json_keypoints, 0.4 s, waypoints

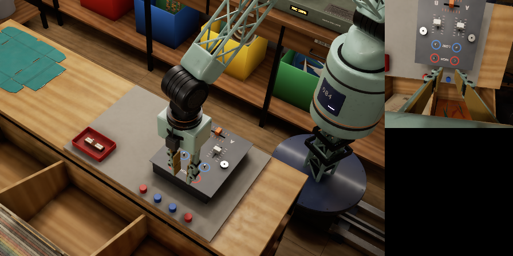R 884 135 137, -2 -1 -100, -43 90 0, 40. Base. Camera 1253 761 1154, -35 -56 -75, -87 49 4
{"arm": {"points": [886.1, 136.0, 257.3, 897.2, 107.9, 137.3, 871.2, 162.3, 137.3]}, "base": [0.0, 0.0, 0.000]}

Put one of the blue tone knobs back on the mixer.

{"arm": {"points": [935.8, 166.4, 212.2, 948.8, 139.3, 92.2, 923.0, 193.8, 92.3]}, "base": [0.0, 0.1, 0.000]}
